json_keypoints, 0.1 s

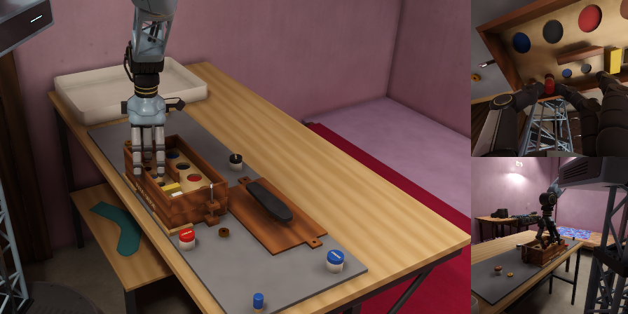R 402 212 136, -7 2 -100, 39 -92 -5, 17, tips 0 -22 175, 30 94 177, 0 18 177, -30 95 176. Camera 889 -1025 891, -16 85 -51, 98 20 2
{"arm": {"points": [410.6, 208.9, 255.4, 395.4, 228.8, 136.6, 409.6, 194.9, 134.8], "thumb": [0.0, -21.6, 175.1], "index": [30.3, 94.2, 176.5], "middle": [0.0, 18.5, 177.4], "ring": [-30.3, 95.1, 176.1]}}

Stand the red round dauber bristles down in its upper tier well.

{"arm": {"points": [410.6, 209.0, 252.3, 398.3, 222.1, 133.1, 406.8, 201.8, 132.1], "thumb": [0.0, -14.8, 172.8], "index": [30.3, 95.0, 176.1], "middle": [0.0, 7.0, 173.5], "ring": [-30.3, 94.9, 176.2]}}
